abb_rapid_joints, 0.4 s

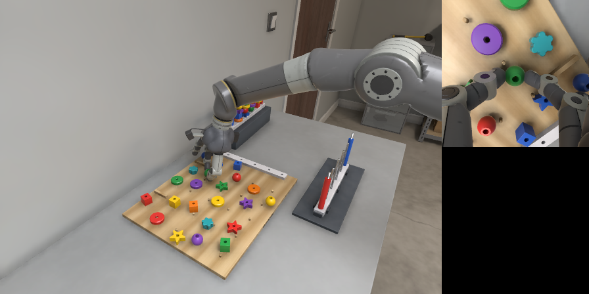R joints 7 72 -10 44 2 63 12, 857 -124 39, 21 6 -98, 66 -75 10, 23, tips 0 -25 176, 30 101 174, 0 22 177, -30 101 174. Torso joints 779. Base. Camera 469 536 595, 40 -76 -52, -88 -47 1
MoveAbsJ [7.0,72.4,-10.0,44.0,1.8,62.6,12.1], vmax, fine, tool0;
g_MoveTo 23.3;
Set_thumb [0.0,-25.0,175.5];
Set_index [30.3,100.8,173.7];
Set_middle [0.0,21.6,177.5];
Set_ring [-30.3,100.8,173.7];
Set_torso [778.7];
Set_base [0.0,0.0,0.0];

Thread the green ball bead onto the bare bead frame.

MoveAbsJ [7.2,65.5,-9.7,52.1,2.0,61.1,10.7], vmax, fine, tool0;
g_MoveTo 8.4;
Set_thumb [0.0,-17.4,172.9];
Set_index [30.3,94.4,176.1];
Set_middle [0.0,8.9,172.9];
Set_ring [-30.3,94.4,176.1];
